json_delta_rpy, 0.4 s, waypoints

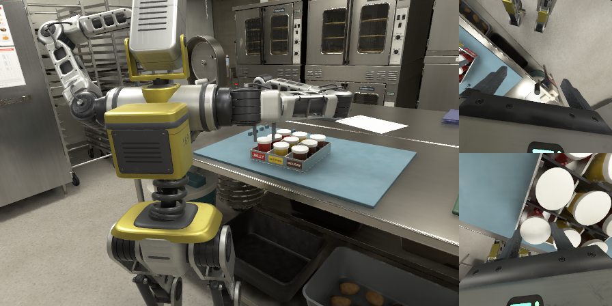R 383 -248 100, 0 0 -100, 10 -99 0, 58. L 256 114 347, 0 0 -100, 0 100 0, 110. Base. Camera -714 -312 465, 92 17 -36, 16 -99 -6

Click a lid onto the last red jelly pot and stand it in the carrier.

{"right": {"position": {"x": -0.3, "y": 0.0, "z": -9.1}, "rotation": {"roll": 0.0, "pitch": -0.1, "yaw": 0.0}, "grip": 0.66}, "left": {"position": {"x": -0.1, "y": 0.1, "z": 0.1}}, "base": {"forward": 0.1, "left": 0.0, "turn_left": 0.0}}
